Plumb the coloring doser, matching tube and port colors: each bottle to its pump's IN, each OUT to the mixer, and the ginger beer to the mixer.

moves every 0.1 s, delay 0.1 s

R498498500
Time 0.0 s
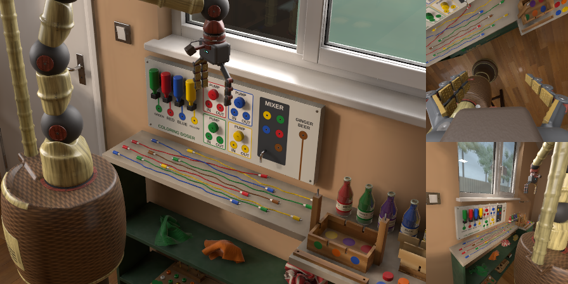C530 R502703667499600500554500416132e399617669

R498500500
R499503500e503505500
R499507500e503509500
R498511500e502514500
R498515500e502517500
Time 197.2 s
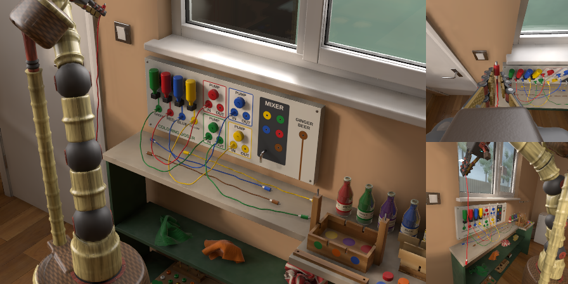C530 R397681801539564566586500449013e397692672

hold
hold
hold
hold
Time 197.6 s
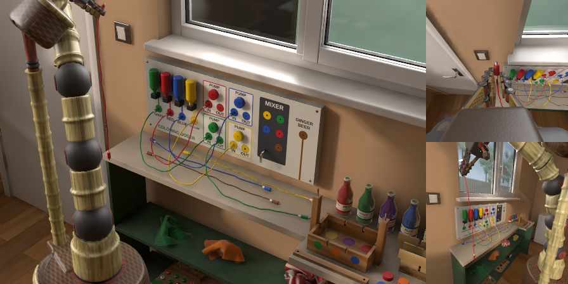C530 R397681801539564566586500449013e397692671

hold
hold
hold
hold
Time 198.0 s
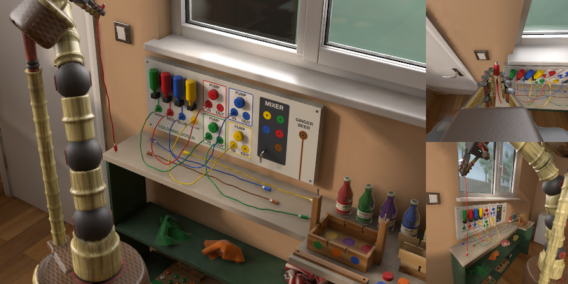C530 R397681801539564566586500449013e397692671

hold
hold
hold
hold
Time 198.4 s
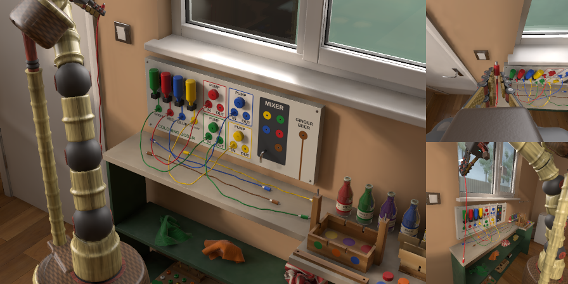C530 R397681801539564566586500449013e397692671

hold
hold
hold
hold
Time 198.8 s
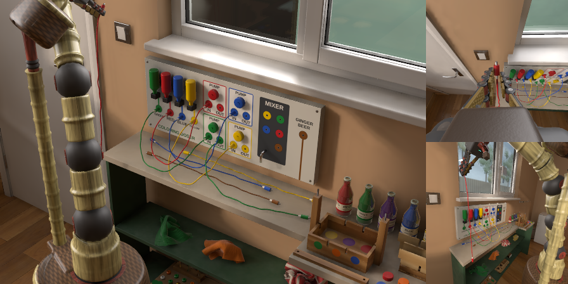C530 R397681801539564566586500449013e397692671

hold
hold
hold
hold
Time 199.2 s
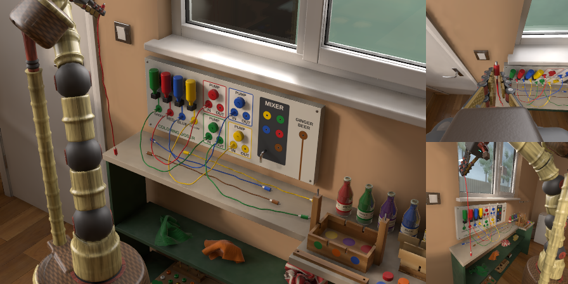C530 R397681801539564566586500449013e397692671

hold
hold
hold
hold
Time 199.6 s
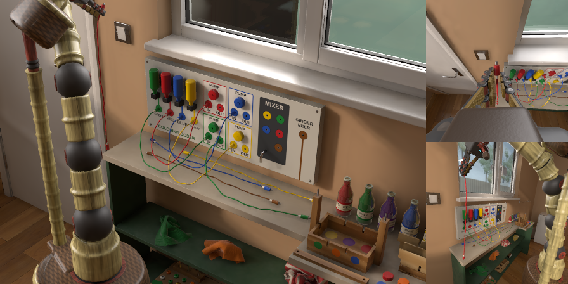C530 R397681801539564566586500449013e397692671

hold
hold
hold
hold
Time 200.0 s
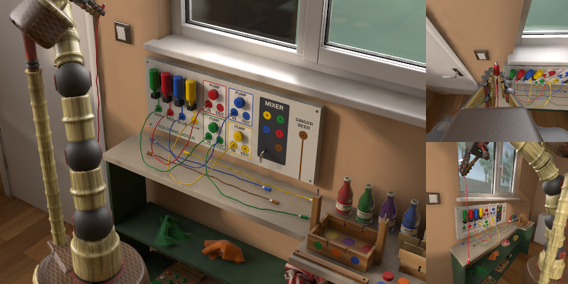C530 R397681801539564566586500449013e397692671

hold
hold
hold
hold
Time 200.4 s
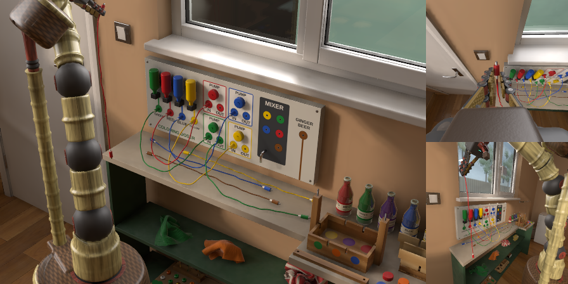C530 R397681801539564566586500449013e397692671

hold
hold
hold
hold
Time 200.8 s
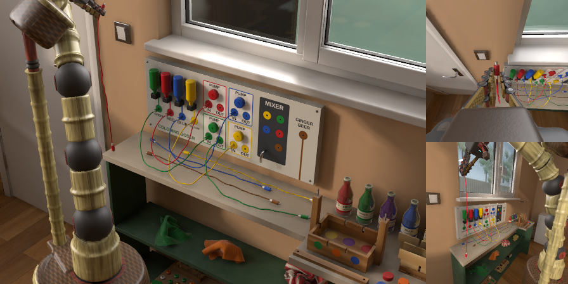C530 R397681801539564566586500449013e397692671

hold
hold
hold
hold
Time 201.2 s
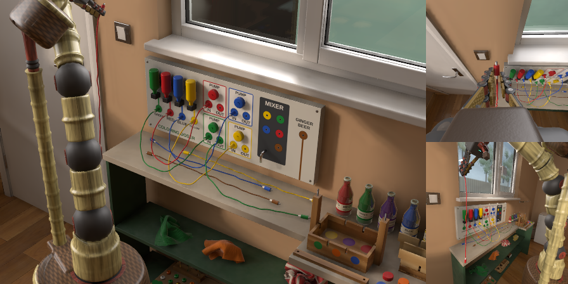C530 R397681801539564566586500449013e397692671

hold
hold
hold
hold
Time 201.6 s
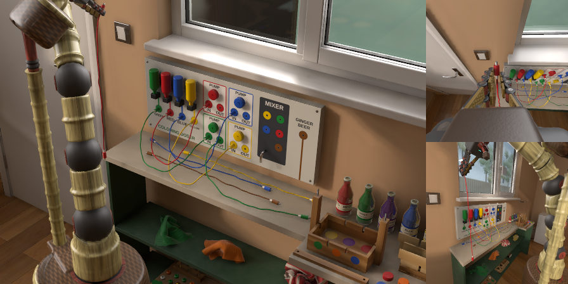C530 R397681801539564566586500449013e397692671

hold
hold
hold
hold
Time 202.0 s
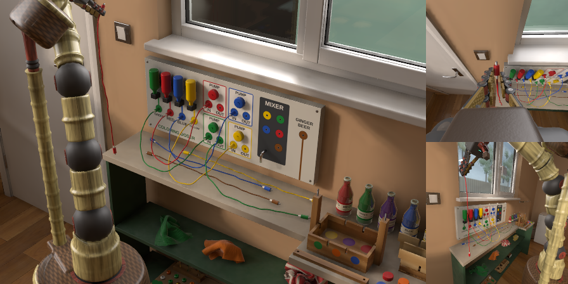C530 R397681801539564566586500449013e397692671

hold
hold
hold
hold
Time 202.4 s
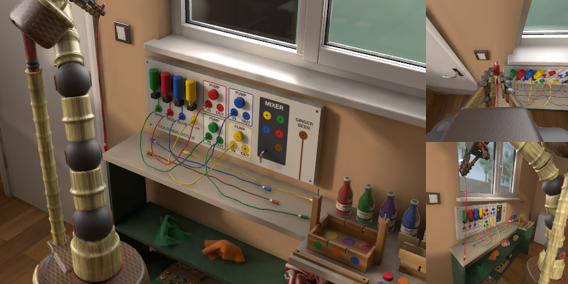C530 R397681801539564566586500449013e397692671

hold
hold
hold
hold
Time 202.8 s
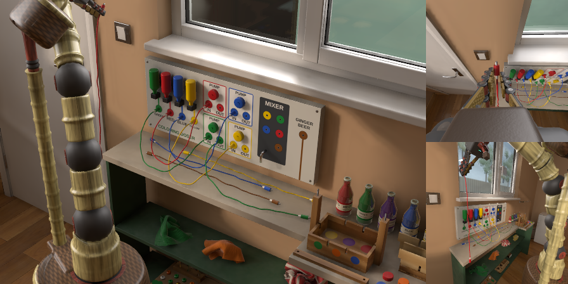C530 R397681801539564566586500449013e397692671

hold
hold
hold
hold
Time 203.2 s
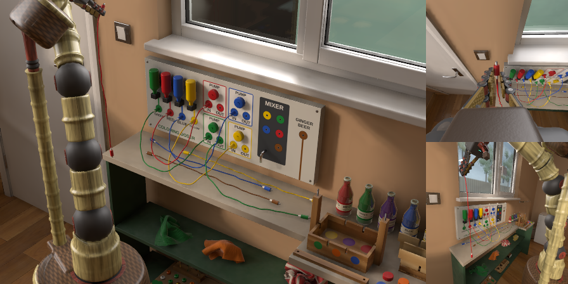C530 R397681801539564566586500449013e397692671

hold
hold
hold
hold
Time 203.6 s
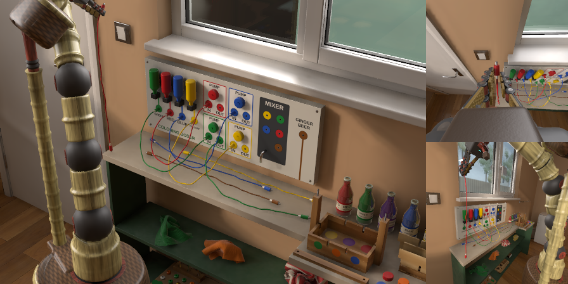C530 R397681801539564566586500449013e397692671

hold
hold
hold
hold
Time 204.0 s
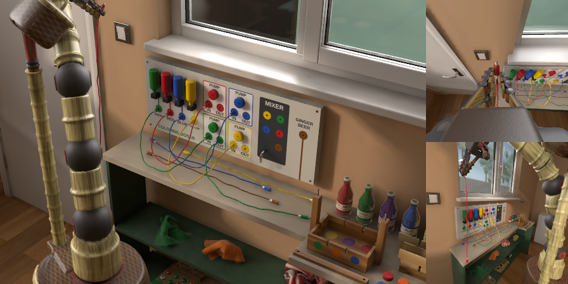C530 R397681801539564566586500449013e397692671

hold
hold
hold
hold
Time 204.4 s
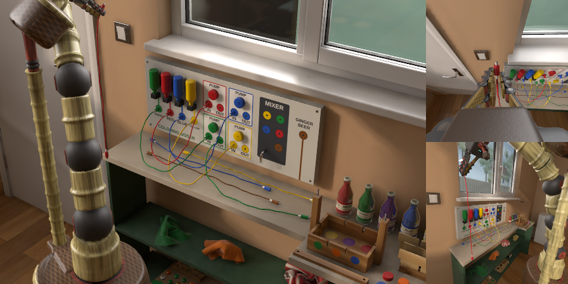C530 R397681801539564566586500449013e397692671

hold
hold
hold
hold
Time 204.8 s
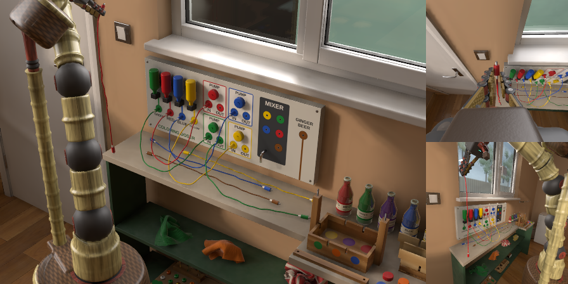C530 R397681801539564566586500449013e397692671

hold
hold
hold
hold
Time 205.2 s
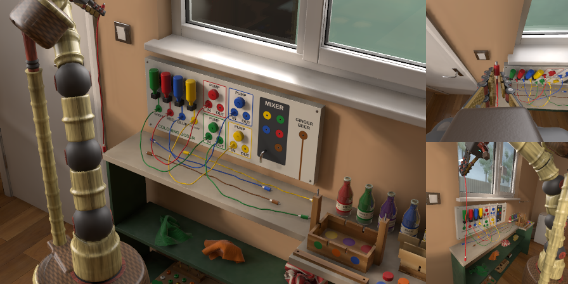C530 R397681801539564566586500449013e397692671

hold
hold
hold
hold
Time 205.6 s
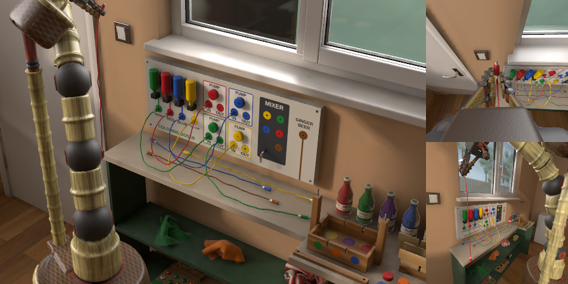C530 R397681801539564566586500449013e397692671

hold
hold
hold
hold
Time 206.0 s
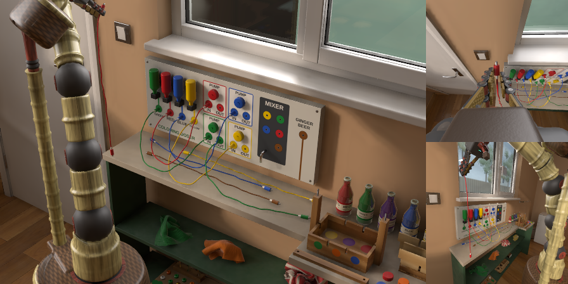C530 R397681801539564566586500449013e397692671

hold
hold
hold
hold
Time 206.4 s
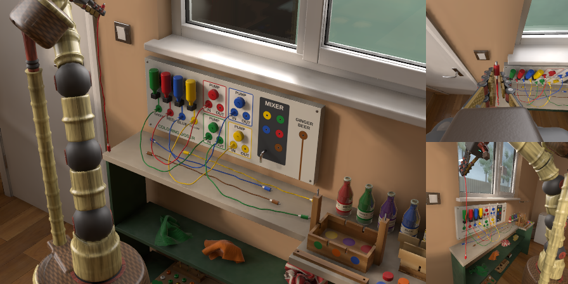C530 R397681801539564566586500449013e397692671

hold
hold
hold
hold
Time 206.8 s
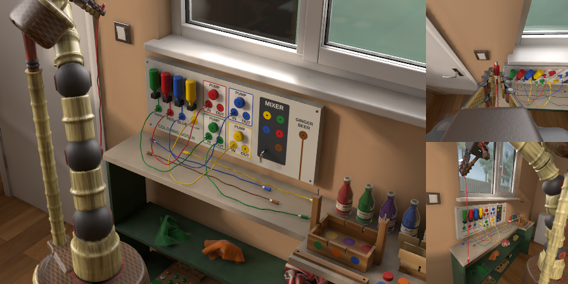C530 R397681801539564566586500449013e397692671

hold
hold
hold
hold
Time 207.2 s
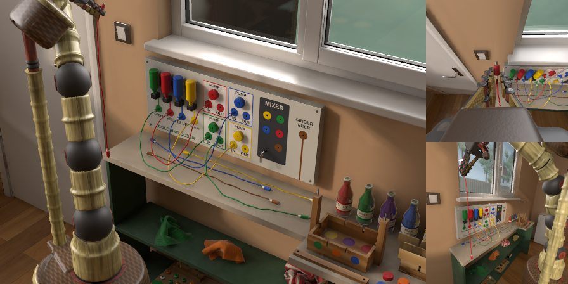C530 R397681801539564566586500449013e397692671

hold
hold
hold
hold
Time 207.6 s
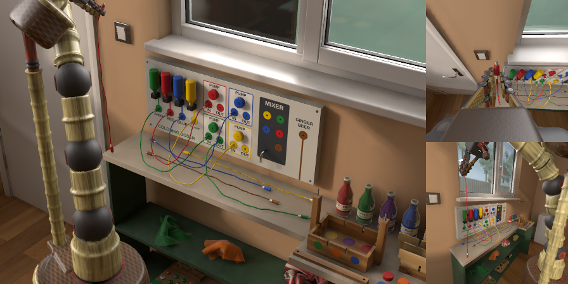C530 R397681801539564566586500449013e397692671

hold
hold
hold
hold
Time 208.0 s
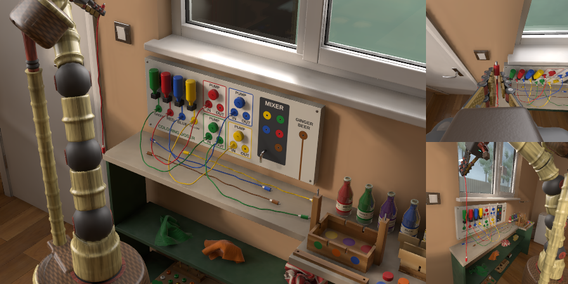C530 R397681801539564566586500449013e397692671

hold
hold
hold
hold
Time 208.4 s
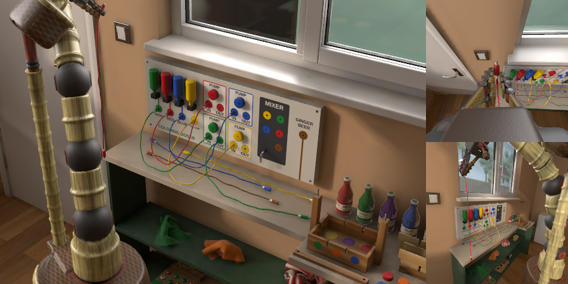C530 R397681801539564566586500449013e397692671

hold
hold
hold
hold
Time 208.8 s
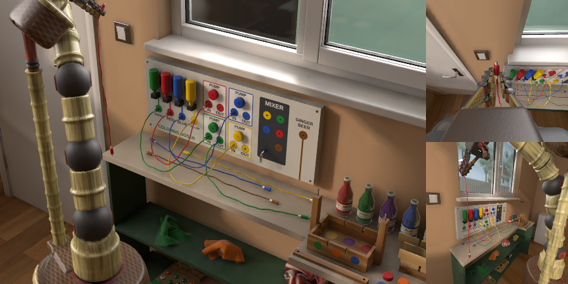C530 R397681801539564566586500449013e397692671

hold
hold
hold
hold
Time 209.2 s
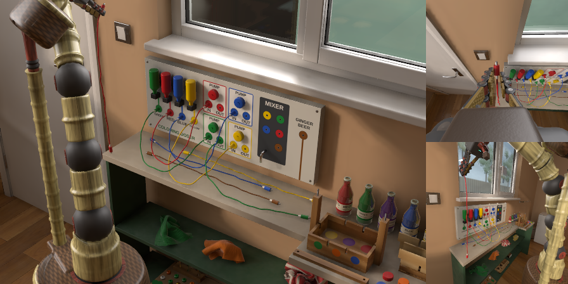C530 R397681801539564566586500449013e397692671

hold
hold
hold
hold
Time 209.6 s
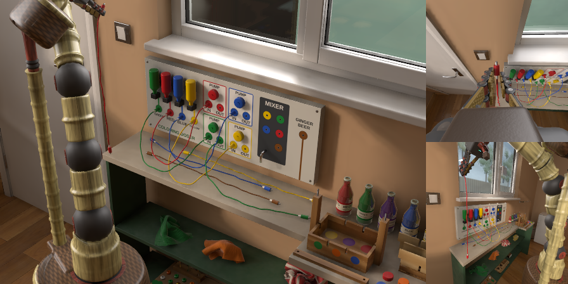C530 R397681801539564566586500449013e397692671

hold
hold
R505498498501502499500
R510498497502505498500
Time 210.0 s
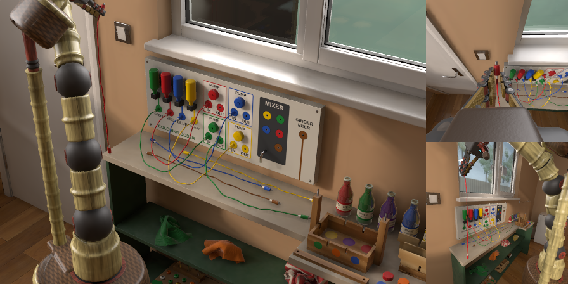C530 R398681801540564566585500448013e397692671

R515498497503507498500
R517497497503508498500
R520497496503509497500
R522498495503510497500
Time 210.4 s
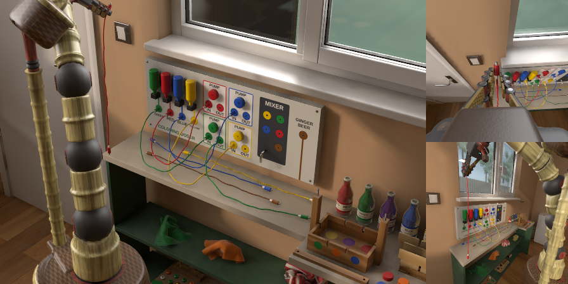C530 R405681801550560563579500438013e398692671

R524498492504512497500
R526497489504514496500
R526497485503515496500
R526497481503517496500
